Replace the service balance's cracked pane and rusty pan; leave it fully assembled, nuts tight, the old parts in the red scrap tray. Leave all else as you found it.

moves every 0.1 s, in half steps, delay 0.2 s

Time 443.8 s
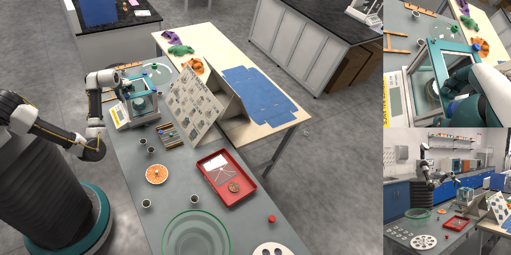C550 R426716485500600500523500597034t515522624i524571626m506571625r490540566l479539559e411709394

R478498547i499497499
R423498543
R416498510i500501500
R445498475
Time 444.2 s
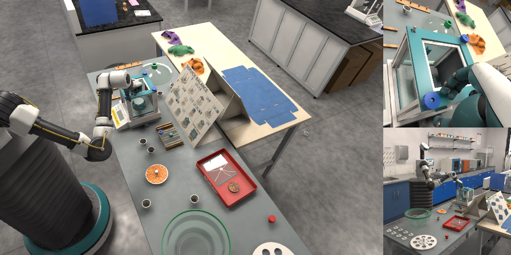C550 R436716487499600500523500597033t515522624i524570625m506571625r490540566l479539559e415705396

R514498456
R569498460
R571498484
R532500508
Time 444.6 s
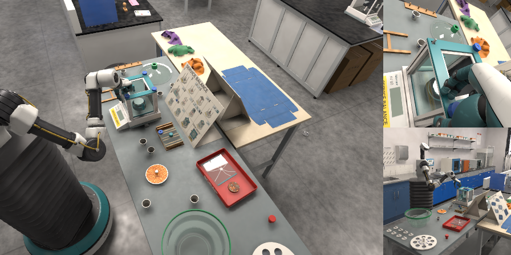C550 R426716486500600500523500597034t515522624i524571625m506571625r490540566l479539559e411709394

R488498523i499496500
R466498521
R468498513
hold
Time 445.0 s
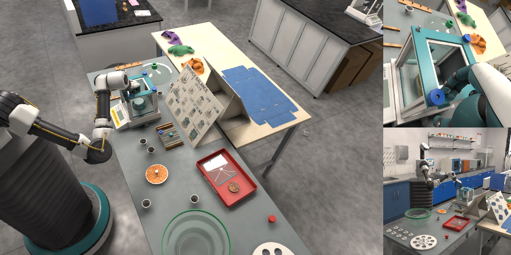C550 R434716485499600500523500597033t515522624i523570625m506571625r490540566l479539559e417703391

Ri500501500
hold
Ri501501500
R504498500i501501500
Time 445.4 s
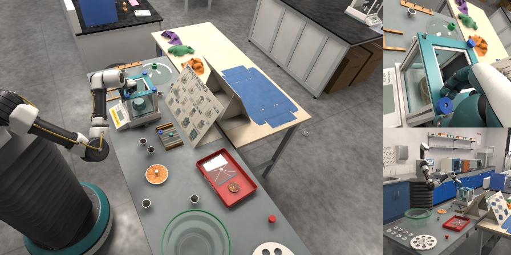C550 R430716486500600500523500597033t515522624i523570625m506571625r490540566l479539559e413707394

R523498496499500498500
R538498495i500501500
R533498507
R502498520
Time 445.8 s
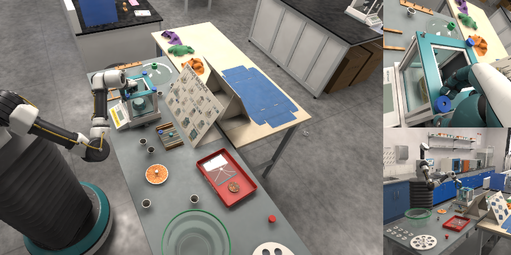C550 R432716486500600500523500597034t515522624i524571625m506571625r490540566l479539559e415705393

R448498531
R414498522
R428498494
R464498467i501495500
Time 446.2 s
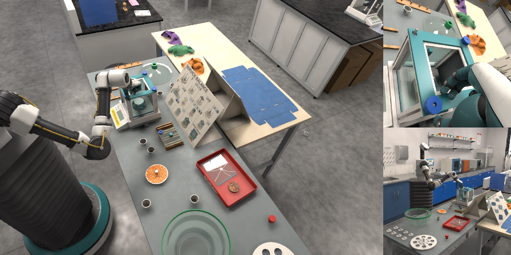C550 R434716488500600500523500597034t514522624i524571625m506571625r490540566l479539559e412708398

R520496457i504485499
R556496465i504477499
R557496496i502474497
R524498530i500481496
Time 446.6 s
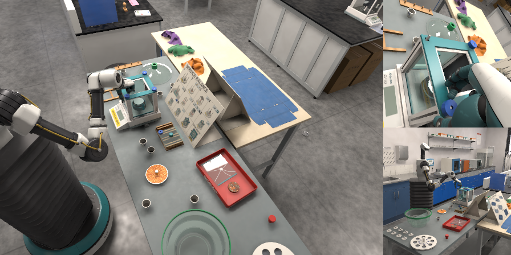C550 R429716486501600500524500597043t515522624i521589626m506571625r490540566l479539559e412708393

R463500545i498491498
R423498534i500505501
R427498497i500509502
R466496468
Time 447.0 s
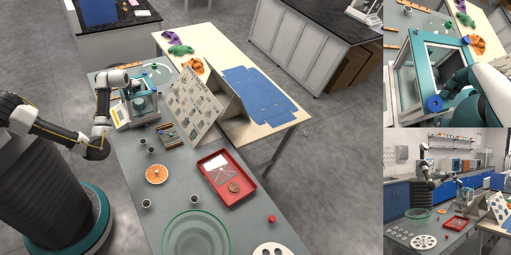C550 R434716488500600500523500597029t515522624i524562623m506571625r490540566l479539559e413707398

R523498455i500503501
R564498462m502486498
R565498494m501486497
R539500524m497482496
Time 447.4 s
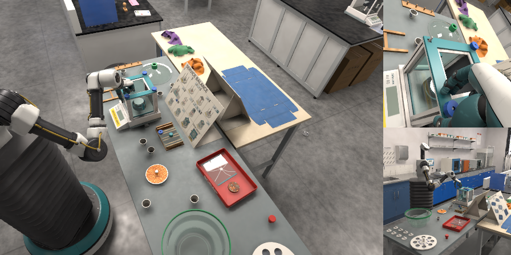C550 R428716486501600500523500597038t515522624i524571625m505581627r490540566l479539559e412708393

R477502538m496476494
R430500527m496479494
R426496495m497485495
R453496469t507506500m498496499
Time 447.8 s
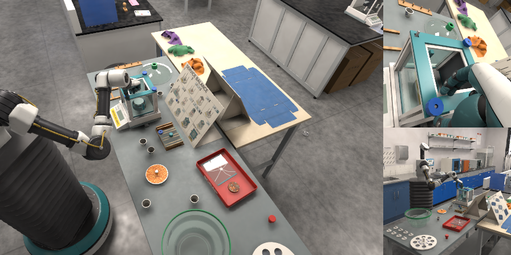C550 R434716489500600500522500598036t513521624i524571626m508574626r490540566l479539559e413707397

R506496458i504489499m500507503
R549496461t501501500i504481498m501508503
R548496480i503476498m501505502
R516496505t499500500i501481497m500504501
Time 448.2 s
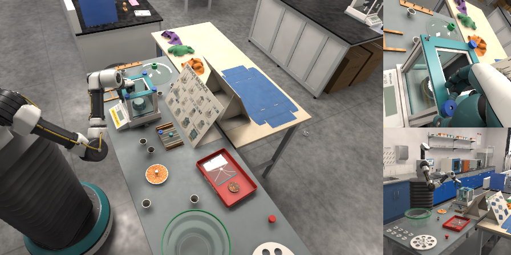C550 R429716486501600500524500597040t516523624i521589626m506567624r490540566l479539559e411709395

R484498520t499500500m500502500
R469498519500498500500
R474498510i499496499
Ri499499500
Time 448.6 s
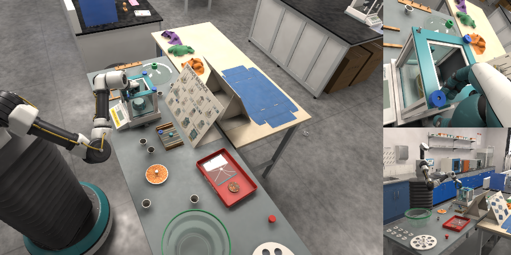C550 R434716485500600500523500597032t515523625i524567624m506572625r490540566l479539559e416705392

Ri499501500
Ri500505501
Ri500506501
R506498499i500506501
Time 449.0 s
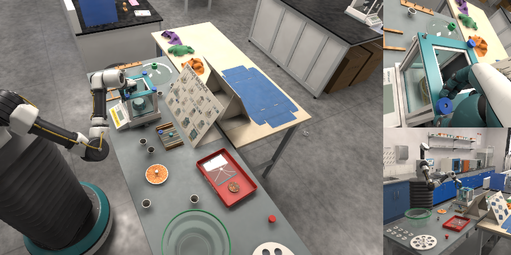C550 R431716486500600500523500597031t515523625i523564624m506572625r490540566l479539559e413707394

R526496493i500503501m500499500
R538496495
R532496508
R492498523
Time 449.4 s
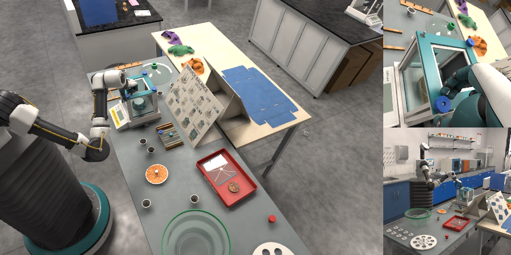C550 R433716486500600500523500597034t515523625i524571625m506572625r490540566l479539559e415705393

R438498532
R414498518
R433496487t503501500
R475498463t505505499i501493499
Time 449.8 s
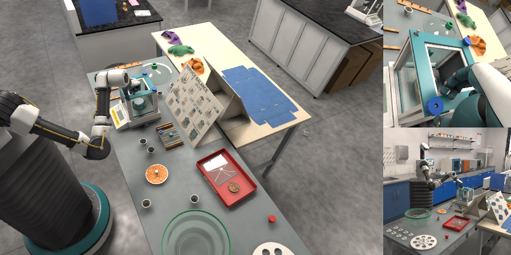C550 R433716488500600500523500597034t512521625i524571626m506571625r490540566l479539559e412708398

R529496457t502502499i504484498
R560496469499496503500i504476498
R560498506t499499500i502488498
R519500535i500492499
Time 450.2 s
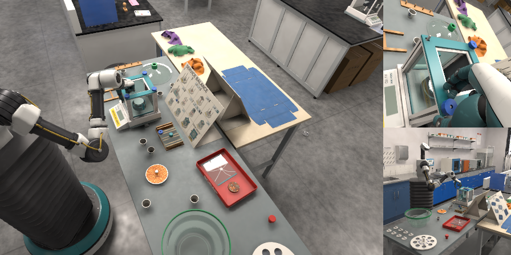C550 R429716485501600500524500597036t516523624i522576626m506572625r490540566l479539559e414707392

R453500547i500498500
R418498529i500504501
R429496491i500505501
R477496462t503505500
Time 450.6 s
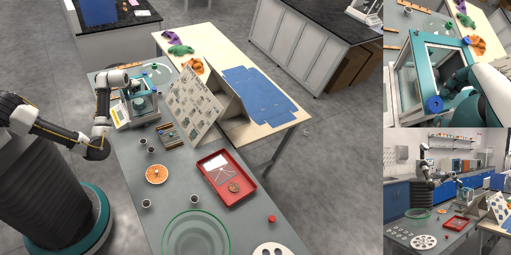C550 R433716488500600500523500597032t514522624i524566624m506571625r490540566l479539559e413707397

R543498453t501502500
R575496470
R557498496
R511498517
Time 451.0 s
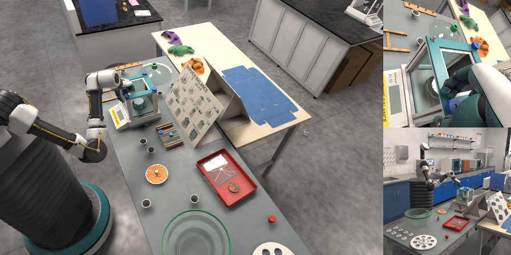C550 R427716485500600500522500597035t515523624i524571625m507574626r490540566l479539559e414707391

R474498523i499497500
R466496517
R477496508
hold
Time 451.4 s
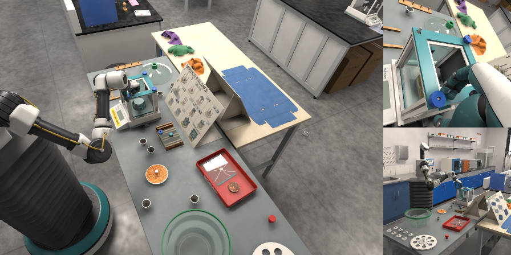C550 R433716485500600500523500597033t515523624i524571625m506571625r490540566l479539559e416704392

Ri500501500
hold
hold
R510498497
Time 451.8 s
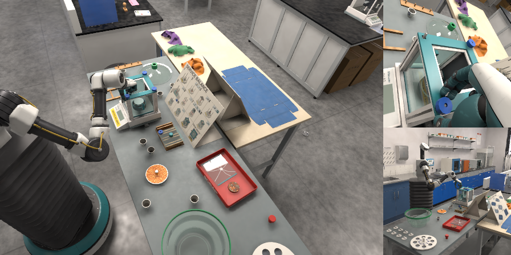C550 R431716486500600500523500597033t515523624i523571626m506571625r490540566l479539559e413707394

R533498493
R538498499
R524498514
R473498526
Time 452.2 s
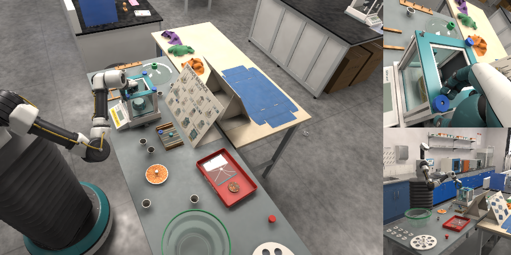C550 R433716486500600500523500597033t515523624i524571626m506571625r490540566l479539559e416704392

R425498530
R416496510
R443496479m500501501
R493498458t503504500i502489499m500501500
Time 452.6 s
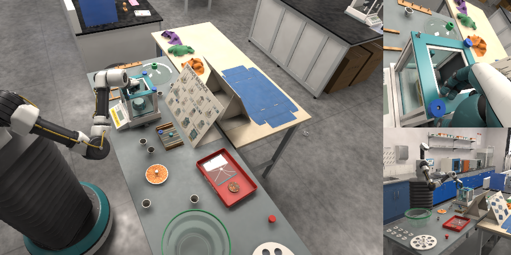C550 R432716489500600500523500597036t511520624i523572626m506570625r490540566l479539559e411709399

R542498456i504482498
R559498474i502485498
R537498505i502495499
R498500522i500492499m500499500
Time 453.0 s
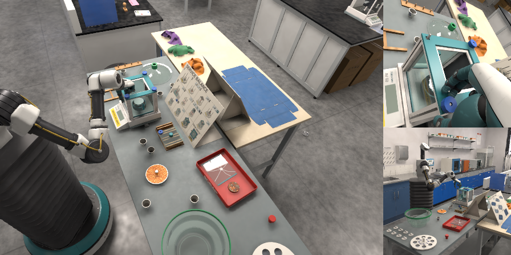C550 R430716484501600500523500597035t515523624i523572625m506574626r490540566l479539559e415705390

R473498522
R470496512i499500500
Ri499503501
Ri500504501
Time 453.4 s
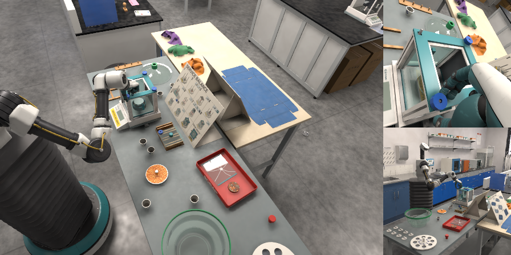C550 R433716486500600500523500597032t515523624i524567625m506571625r490540566l479539559e415705393

Rt499499500
hold
hold
R496498500
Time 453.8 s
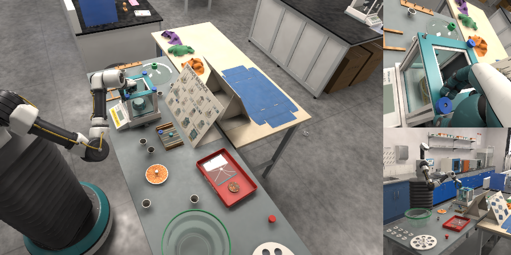C550 R431716486500600500523500597033t515523624i524571625m506571625r490540566l479539559e413707394

R496498500500492500500
R497498499500454500500
R499498498500422500500
R499498498500432500500i499501500
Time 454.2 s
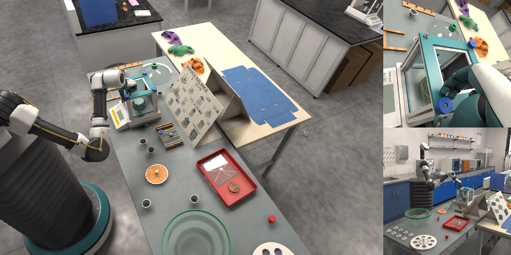C550 R430716486500600500519500598034t515522624i524571625m506571625r490540566l479539559e414707394

R498498501501466502500
hold
Rt500505500i500495500m500495500
hold
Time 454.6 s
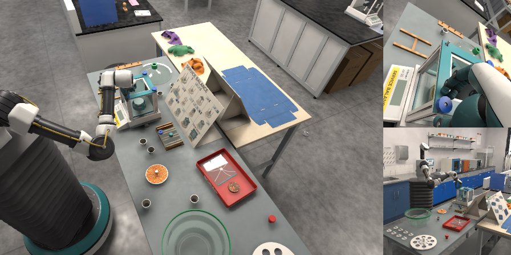C550 R431716486500600500482500598034t515522624i523571625m506571625r490540566l479539559e421698391

Rt500505500i501495500m500495500
Rt500504500i500495500m500495500
Rt500504500i500495500m500495500
Rt500504500i500494500m500498500
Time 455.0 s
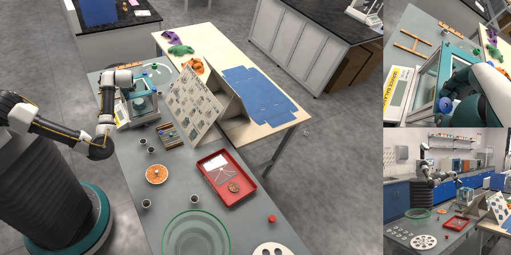C550 R430716486500600500482500598024t515527624i524566625m506566625r490540566l479539559e421698391

Rt500504499i500498499m500498499
R497498499t501513496i499494498m500494497r500500498l500500498
Rt502522492i498490496m499489495r500500497
Rt503525491i498487496m499488495l501500497
R497496499500504500500m499487495r500500497
